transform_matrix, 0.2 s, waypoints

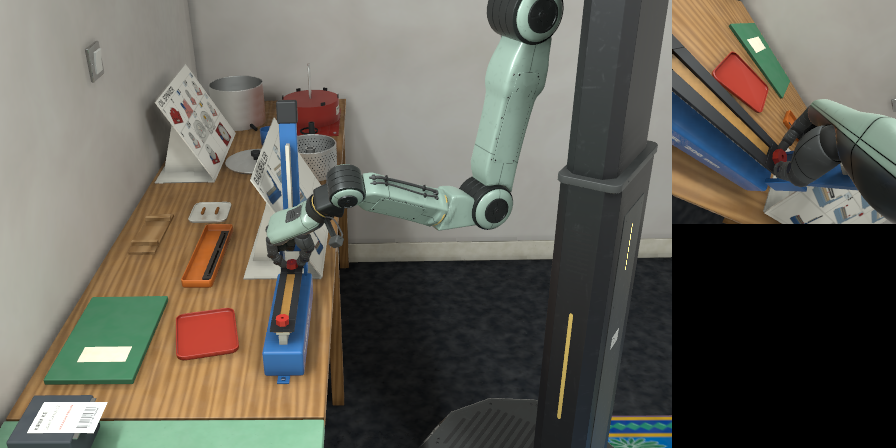R 447 348 116, 23 -30 -93, 86 52 5, 9, tips 14 36 149, 22 73 150, 8 53 80, -13 50 71. Base. Camera -492 1414 941, 54 -71 -46, -81 -59 -4
matrix: -0.464 0.856 0.229 0.447 0.803 0.516 -0.299 0.348 -0.374 0.046 -0.926 0.116; gripper: 0.009; thumb: 0.014 0.036 0.149; index: 0.022 0.073 0.150; middle: 0.008 0.053 0.080; ring: -0.013 0.050 0.071
base: 0.000 0.000 0.000

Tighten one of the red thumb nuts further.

matrix: -0.462 0.859 0.220 0.447 0.804 0.511 -0.304 0.347 -0.374 0.037 -0.927 0.117; gripper: 0.000; thumb: 0.026 0.059 0.142; index: 0.024 0.056 0.144
